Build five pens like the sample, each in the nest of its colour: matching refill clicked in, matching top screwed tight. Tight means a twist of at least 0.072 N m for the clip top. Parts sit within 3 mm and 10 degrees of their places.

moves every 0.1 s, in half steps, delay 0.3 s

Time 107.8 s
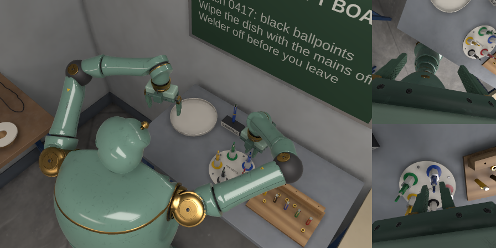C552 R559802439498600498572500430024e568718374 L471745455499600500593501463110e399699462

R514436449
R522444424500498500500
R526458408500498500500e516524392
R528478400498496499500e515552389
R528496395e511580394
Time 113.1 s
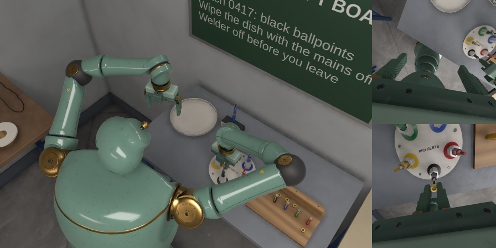C552 R529796422500600500576500434013e566709368 L471745455499600500593501463110e399699462

R498526499
R500526500
R501516498
hold
hold
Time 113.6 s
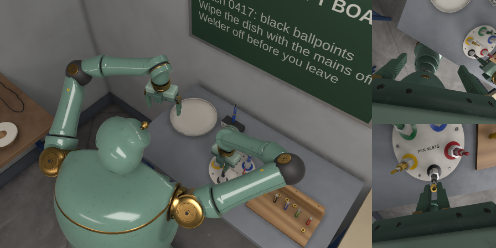C552 R529800421500600500575500434013e566711369 L471745455499600500593501463110e399699462

R498500499
hold
R498506499
R498512499
R498520499
R500522500
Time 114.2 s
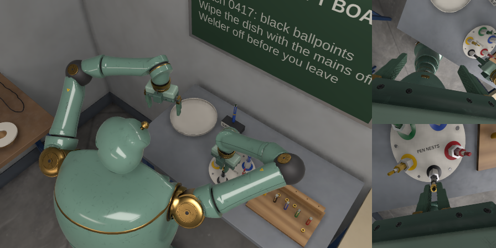C552 R529802421500600500575500434013e566712370 L471745455499600500593501463110e399699462

R500514500
R498504499
hold
hold
R500500500500500500511
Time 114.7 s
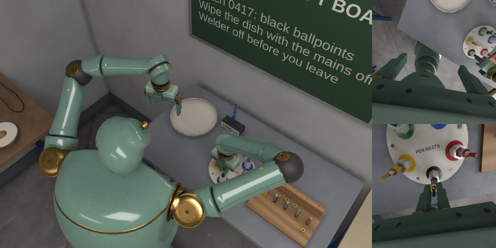C552 R529806421500600500575500434013e567713372 L471745455499600500593501463110e399699462

hold
R500494500
R499472497
R502450496e500482473
R523438489e505488449
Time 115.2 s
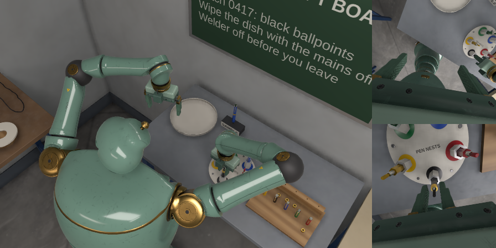C552 R529806421500600500575500434024e567714372 L471745455499600500593501463110e399699462

R548438479e513502424
R574452468
R592470459
R601484454
R600492456e511578416
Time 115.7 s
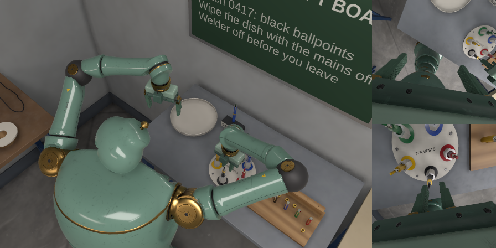C552 R534794419500600500575500434024e568711361 L471745455500600500593500463110e399699462

R603498455
R603506455
R603512455
R598520455e488598465
R597530454
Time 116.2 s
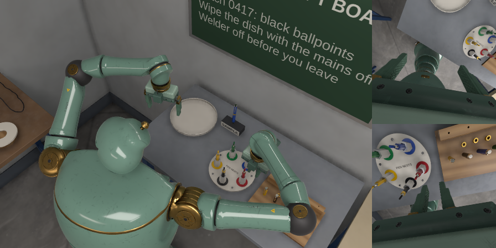C552 R559790408499600501576501435024e571730337 L471745455500600500593500463110e399699462

R597540454
R590552458
R581564462
R563578471e483562503
R548588479
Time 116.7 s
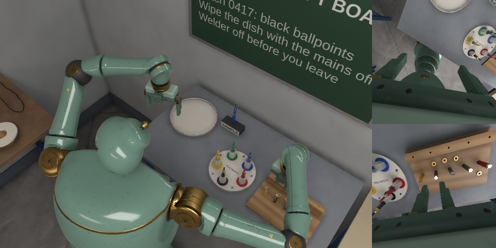C552 R585796397499600501576501435024e568754328 L471745455500600500593500463110e399699462

R529578487
R515560492
R504534496
hold
hold
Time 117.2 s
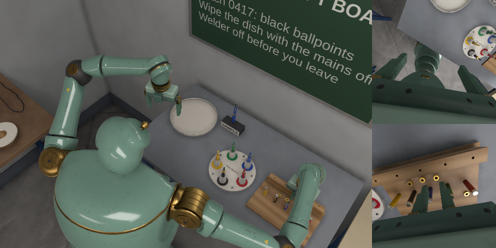C552 R600815391499600500576501435024e564768329 L471745455500600500593501463110e399699462

R501500498
hold
R500502500
R500512500
R501524498
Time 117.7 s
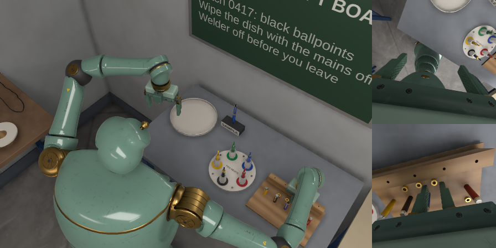C552 R601819390500600500576500435024e563771329 L471745455499600500593501463110e399699462

R501528498
R500526500e490524506
R499516502
hold
hold
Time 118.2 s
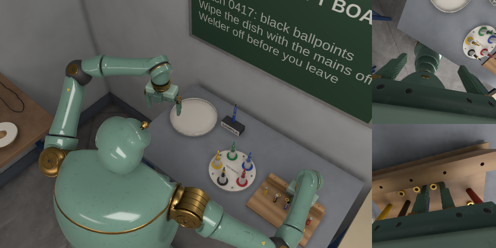C552 R601824390500600500576500435024e562774330 L471745455499600500593501463110e399699462

R499500497500500500476
hold
hold
hold
hold
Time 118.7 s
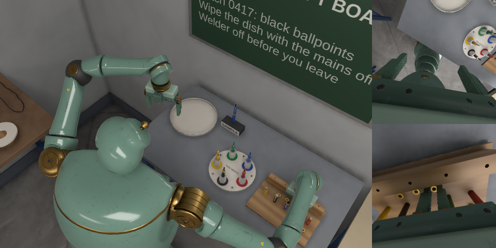C552 R601826390500600500576500435013e561776330 L471745455500600500593501463110e399699462

hold
R497476501
R494452504
R479432510
R463426520
R445428531e521448499
R432438538
R428448542
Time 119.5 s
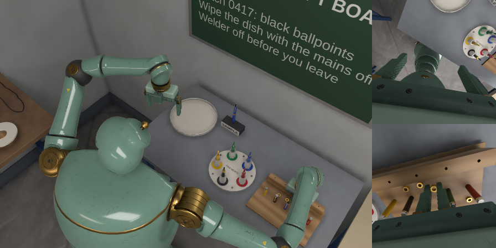C552 R599818391500600500576500434013e563770329 L471745455499600500593501463110e399699462

R424456545e521436517
R420464545e517454529
R420470545e512490535
R416474548e507524548
R415478549e504540560
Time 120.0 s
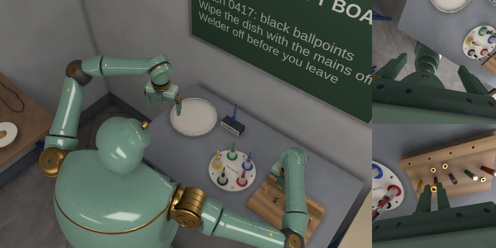C552 R582802401501600499576499435013e569754331 L471745455499600500593501463110e399699462

R417482550e502538568
R421486546e501532565
R435494537
R451500527
R472502515
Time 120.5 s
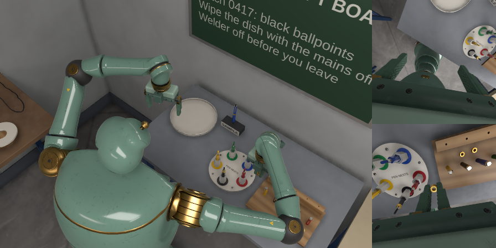C552 R561796413500600500575499434013e571758344 L471745455499600500593501463110e399699462

R489500504
R498500499
hold
hold
R500510500
